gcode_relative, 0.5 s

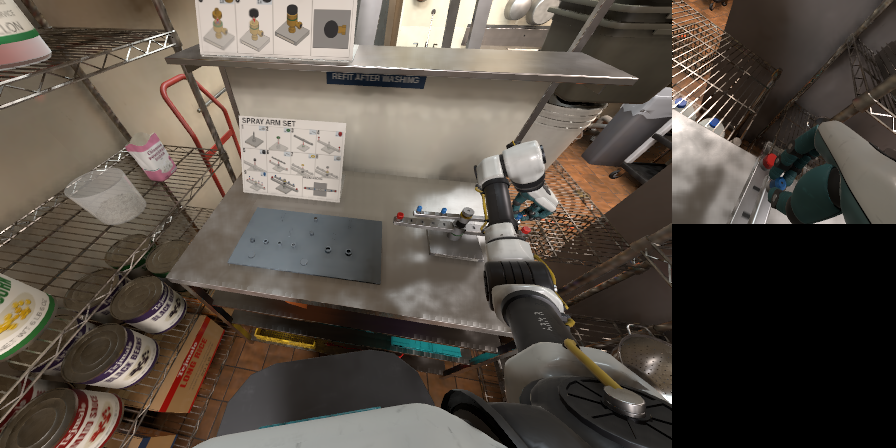R 459 -624 1031, 4 -4 -100, -33 -94 2, 6, tips 15 34 124, 24 54 125, 6 56 124, -10 43 56, -22 42 51. Base. Camera 72 -16 1525, 65 -8 -76, -13 -99 0

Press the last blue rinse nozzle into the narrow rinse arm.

G91 G1 X-0.1 Y-0.2 Z-5.6 A0.0 B0.0 C0.0 S18.2
M100 (thumb) 0.2 -18.6 3.7
M100 (index) 2.2 16.1 3.5
M100 (middle) 0.1 10.8 2.2
M100 (ring) 0.1 -0.6 1.2
